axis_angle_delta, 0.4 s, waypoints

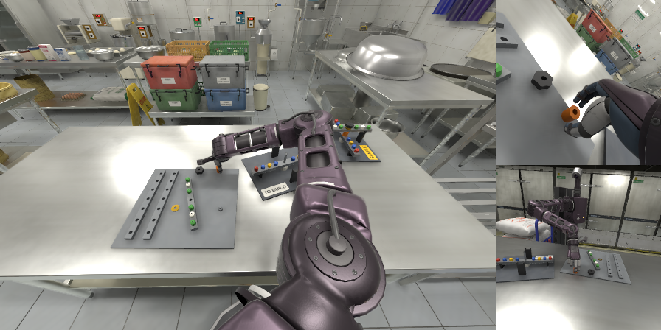R 505 -388 38, 3 -1 -100, 83 -55 3, 38, tips 13 14 104, 20 65 105, 5 65 106, -8 34 55, -18 33 50. Base. Head -52 44. Camera 101 -68 535, 44 -56 -70, -79 -61 0

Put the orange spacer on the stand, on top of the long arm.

position: 0.1 0.0 -0.7; rotation: -0.71 -0.70 -0.05 0.4; gripper: 3.7; thumb: 0.0 0.3 0.0; index: 0.0 -0.2 0.0; middle: 0.0 -0.3 0.0; ring: 0.0 0.0 0.0; little: 0.0 0.0 0.0
base: 0.0 0.0 0.0
